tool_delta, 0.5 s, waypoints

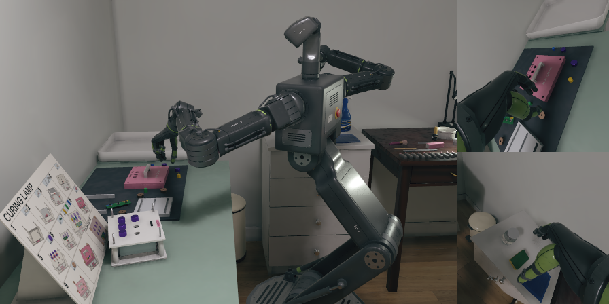R 378 403 2169, -1 100 2, -34 -2 94, 96, tips 15 -12 123, 21 106 124, 4 106 125, -13 107 122, -28 104 102. L -239 534 1560, 0 100 0, 81 0 -58, 33, tips 15 -23 125, 24 -71 125, 7 -71 125, -10 -40 66, -21 -39 60. Base. Camera 661, -1 31 95, 100 2 0

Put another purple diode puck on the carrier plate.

R500501501t500500500i500500500r500500500 L637418518500500541500t500500500i500500500m500500500r500500499l500500500 B500500500
